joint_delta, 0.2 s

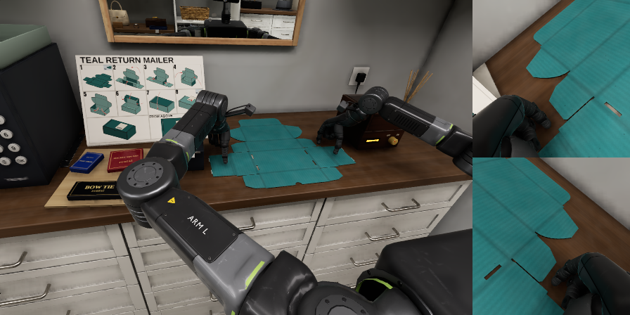R joints 92 33 -73 72 75 -72 29, 648 -167 20, -16 11 -98, 97 20 -13, 49, tips 16 3 125, 15 90 125, 6 43 74, -10 40 66, -21 39 60. L joints 95 39 -80 71 82 -69 23, 648 216 20, -16 -11 -98, -97 21 14, 49, tips 15 -3 125, 15 -90 125, 6 -44 74, -10 -40 66, -21 -39 60. Torso joints 212. Base. Camera -15 356 485, 79 -21 -58, -22 -97 6

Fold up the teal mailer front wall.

R501499500500502496499501t500500500i500501500m501500500r500501500l500500500 L500500499503500498503501t500500500i499499501m500500501r500500500l500499500 B500500500
